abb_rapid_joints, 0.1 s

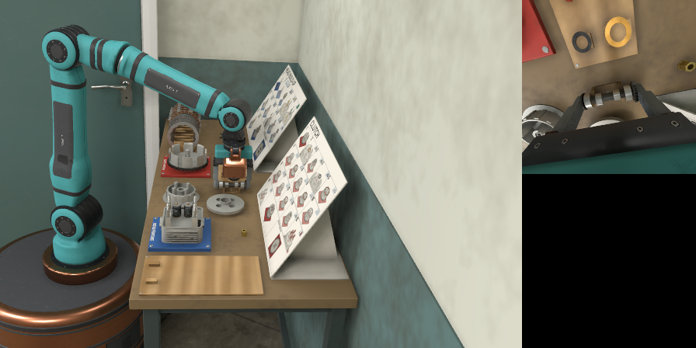R joints 27 -2 111 0 71 70, 556 -256 20, 0 1 -100, 99 -14 0, 88. Camera 265 -1710 776, 23 87 -44, 97 -22 7
MoveAbsJ [27.5,-2.2,111.0,0.3,71.3,70.2], vmax, fine, tool0;
g_MoveTo 88.5;

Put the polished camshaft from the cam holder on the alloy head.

MoveAbsJ [27.5,-2.3,110.4,0.4,72.1,70.3], vmax, fine, tool0;
g_MoveTo 78.5;
